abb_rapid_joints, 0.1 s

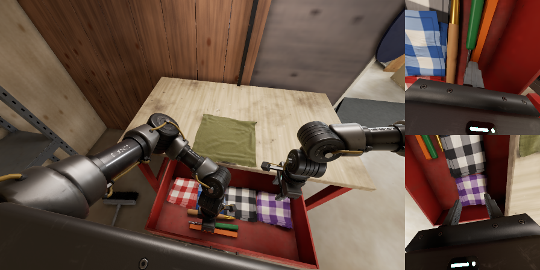R joints 88 34 -113 127 -72 -15 89, 388 -229 869, 0 0 -100, 100 4 0, 52. L joints 66 -4 -121 103 -64 -19 108, 251 14 721, -19 0 -98, -98 -4 18, 0. Torso joints 767. Base. Camera 126 14 1458, 63 12 -77, 18 -98 0
T_ROB_R: MoveAbsJ [88.4,34.0,-112.7,126.9,-71.7,-15.0,88.5], vmax, fine, tool0;
T_ROB_R: g_MoveTo 52.3;
T_ROB_L: MoveAbsJ [66.3,-4.3,-120.6,102.8,-63.7,-19.0,108.3], vmax, fine, tool0;
T_ROB_L: g_MoveTo 0.0;
Set_torso [767.2];
Set_base [0.0,0.0,0.0];

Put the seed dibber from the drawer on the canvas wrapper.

T_ROB_R: MoveAbsJ [88.4,34.0,-112.7,126.9,-71.6,-15.0,88.5], vmax, fine, tool0;
T_ROB_L: MoveAbsJ [66.8,-4.4,-120.7,103.5,-64.2,-20.9,109.7], vmax, fine, tool0;
T_ROB_L: g_MoveTo 19.0;
Set_base [0.1,0.0,0.0];
